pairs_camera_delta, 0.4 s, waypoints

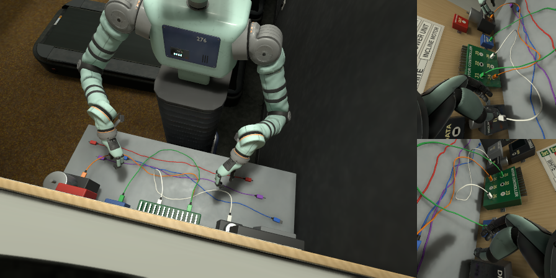R -367 86 825, -41 61 68, 62 73 -28, 25, tips 13 20 104, 20 58 105, 5 58 105. L 65 155 772, 12 72 68, 88 -40 27, 25, tips 13 -21 105, 20 -59 106, 5 -58 106. Base. Camera 960, 9 -41 -91

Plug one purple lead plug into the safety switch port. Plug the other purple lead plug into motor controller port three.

R: position x=-51 y=-35 z=+26 rotation rx=-2.0 ry=+10.6 rz=+22.7 grip=+1 thumb thumb_x=+0 thumb_y=-1 thumb_z=+0 index index_x=+1 index_y=+1 index_z=+0 middle middle_x=+0 middle_y=+0 middle_z=+0 | L: position x=+104 y=+15 z=+41 rotation rx=+2.2 ry=-10.2 rz=-23.5 grip=+1 thumb thumb_x=+0 thumb_y=+1 thumb_z=+0 index index_x=+0 index_y=-1 index_z=+0 middle middle_x=+1 middle_y=+0 middle_z=+0 | base forward=+0 left=+0 turn_left=+0.0
